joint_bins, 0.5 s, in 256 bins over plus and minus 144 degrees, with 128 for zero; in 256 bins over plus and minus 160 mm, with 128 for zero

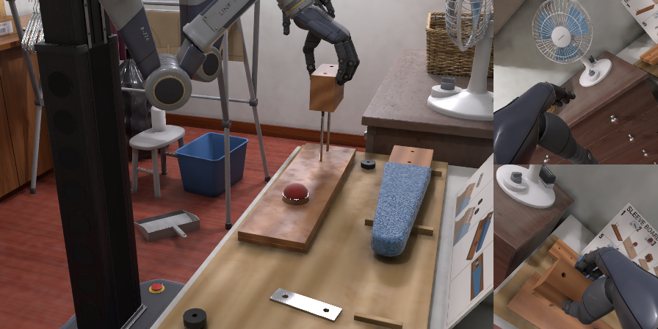R joints -50 30 19 105 -24 -98 15, 462 8 201, -1 1 -100, 100 9 -1, 41, tips 15 19 124, 21 76 125, 4 75 125, -13 74 122, -28 73 109. L joints 34 3 35 137 52 -103 -40, 323 358 242, 34 0 -94, -94 0 -34, 96, tips 15 12 123, 21 -106 124, 4 -106 125, -13 -107 122, -28 -104 102. Torso joints 640. Base. Camera 705 -1077 477, -33 86 -39, 93 36 -1

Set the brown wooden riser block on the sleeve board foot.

128 127 128 128 128 129 129 71 128 128 128 128 128 128 128 128 128 128 128 128 128 128 128 128 128 128 128 128 128 128 255 128 128 128 128 128 128 128 128 128 128 128 128 128 128 128 128 128 128 128
